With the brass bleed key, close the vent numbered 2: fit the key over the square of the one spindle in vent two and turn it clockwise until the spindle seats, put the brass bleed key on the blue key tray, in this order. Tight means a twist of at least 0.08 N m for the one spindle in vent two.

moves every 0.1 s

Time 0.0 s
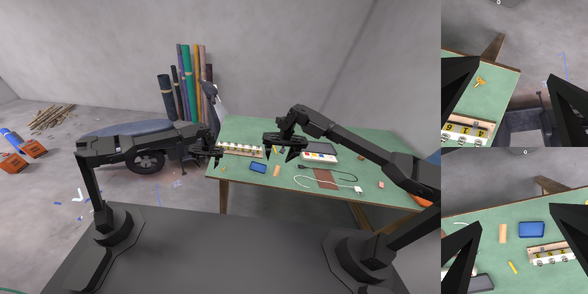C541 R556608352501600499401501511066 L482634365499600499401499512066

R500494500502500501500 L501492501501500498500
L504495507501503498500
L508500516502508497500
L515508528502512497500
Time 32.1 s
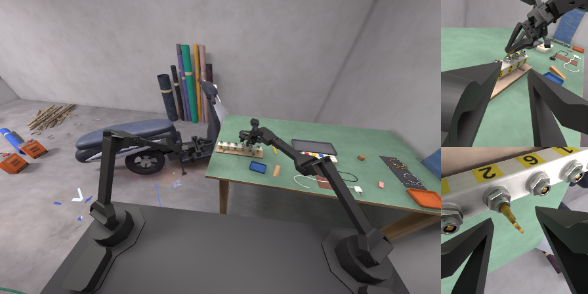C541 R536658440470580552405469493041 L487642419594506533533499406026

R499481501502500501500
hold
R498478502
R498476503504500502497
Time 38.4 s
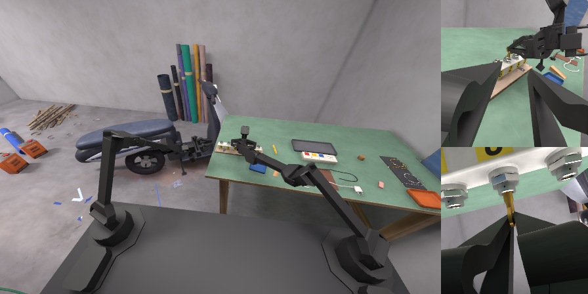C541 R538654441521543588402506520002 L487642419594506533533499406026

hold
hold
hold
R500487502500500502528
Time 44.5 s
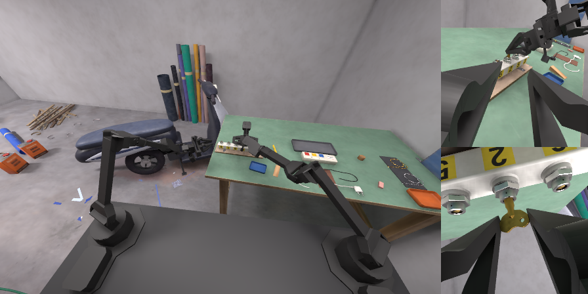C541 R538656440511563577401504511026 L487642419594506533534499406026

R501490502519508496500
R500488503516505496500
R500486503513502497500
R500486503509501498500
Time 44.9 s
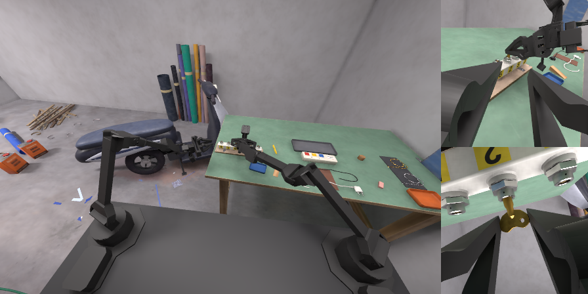C541 R538656441519549585402504520026 L487642419594506533534499406026

hold
R500486502504499499500
hold
hold
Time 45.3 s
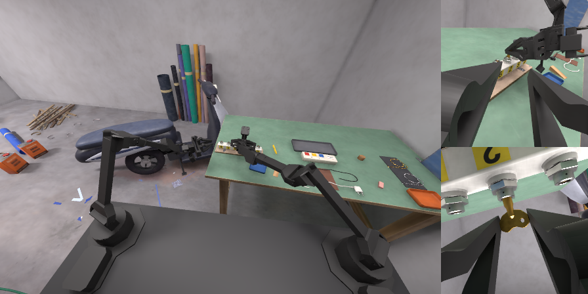C541 R538655441520545587402504521026 L487642419594506533534499406026

R500486502502500500510
hold
R500486502
hold
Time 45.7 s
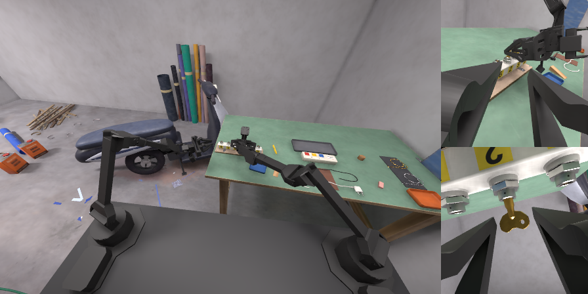C541 R538656441521544587402505520036 L487642419594506533534499406026

R499485502501500502508
R500484503497499503500
R501482503492497504500
R502481504485493505500
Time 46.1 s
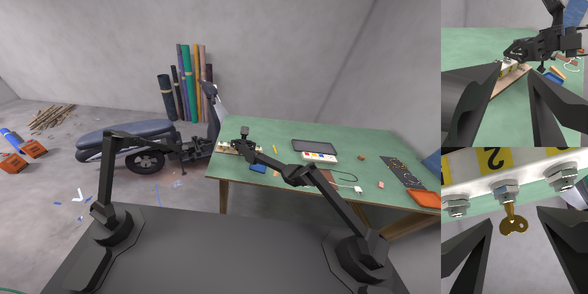C541 R537657440519549585402507518044 L487642419594506533534499406026

R502478504479488506500
R499473505478481507500
R497469505480475507500
R495467504484469507500
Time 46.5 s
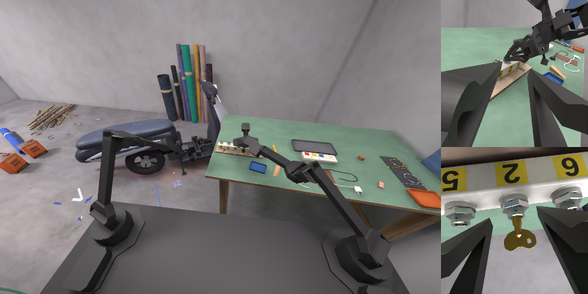C541 R538661440505572569401511496044 L487642419594506533534499406026

R493462503489465506500
R491461503495463506500
R490460504499462507500
R490462504503462508500
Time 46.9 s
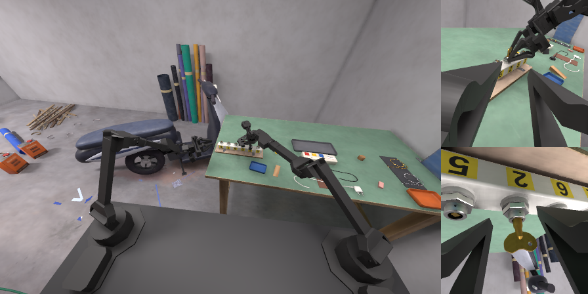C541 R537662439479582553412507454044 L487642419594506533534499406026

R491463503506462510484
R493469502508464512500
R494470501510465515500
R494471501512469519500
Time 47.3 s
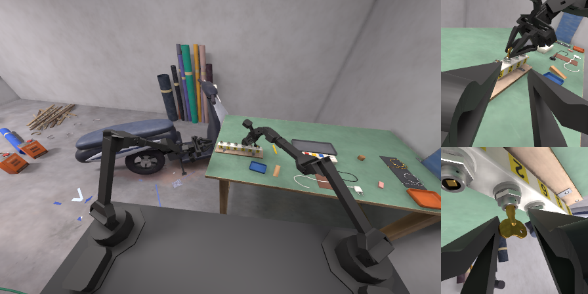C541 R535659439451577540440504420028 L487642419594506533534499406026

R495473500512473522500
R496474501511480523500
R497477501509487520500
R497482501505494514500
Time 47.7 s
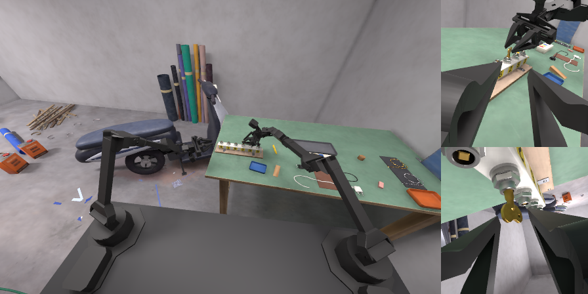C541 R535655439429562532462505408028 L487642419594506533534499406026

hold
R496488500
hold
hold
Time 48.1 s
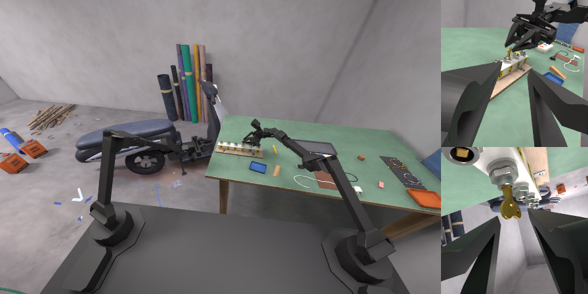C541 R534654439423555531465503406028 L487642419594506533534499406026

R498492501
R498494501501500501500
hold
R498494500501500501497
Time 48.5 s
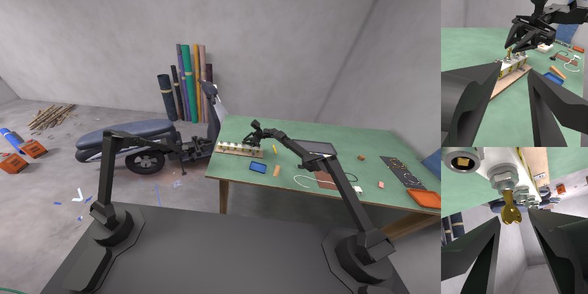C541 R534655439423556531465503406028 L487642419594506533534499406026

hold
R498490501501500501497
hold
R498489501501500502497
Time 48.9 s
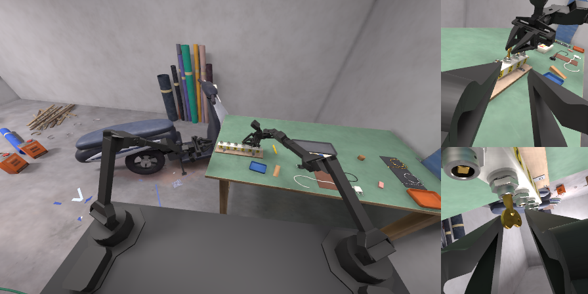C541 R534656439423556530465502406019 L487642419594506533534499406026

hold
R498487502503499502497
R498488502
R498488502502500501497
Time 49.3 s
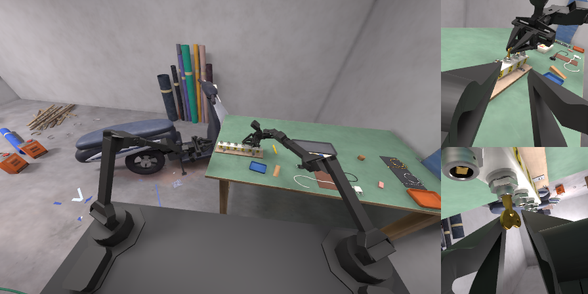C541 R534656439422556530465502406016 L487642419594506533534499406026

hold
R499487502502500501497
hold
R498487502502500501497
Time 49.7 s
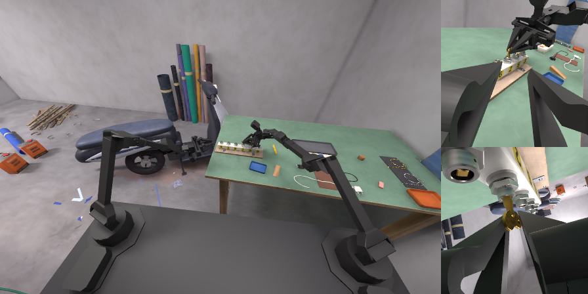C541 R535656439423556530465502406005 L487642419594506533534499406026

hold
R497487501502500502497
hold
R496487501502500501500
R495486500502500499508
